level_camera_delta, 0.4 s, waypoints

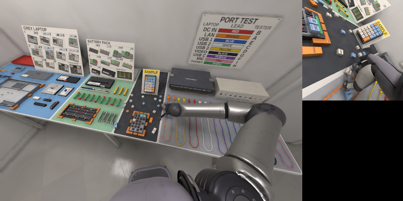R 85 598 361, -1 100 0, -26 0 97, 15, tips 14 20 91, 14 59 92, 5 36 62, -8 34 55. Base. Head -8 52. Camera 608, 0 79 61, 100 0 0

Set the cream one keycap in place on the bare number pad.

R499508499499500499493t501504500i501493500m500500500r500500499 B500500500
